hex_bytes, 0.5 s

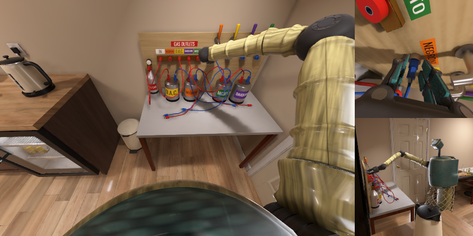R 274 337 966, 44 36 82, 59 -81 4, 35. Base. Camera 686, 0 72 69, 100 0 0

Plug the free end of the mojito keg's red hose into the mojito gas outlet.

80D7F567084B8577E9B157FC8007FE
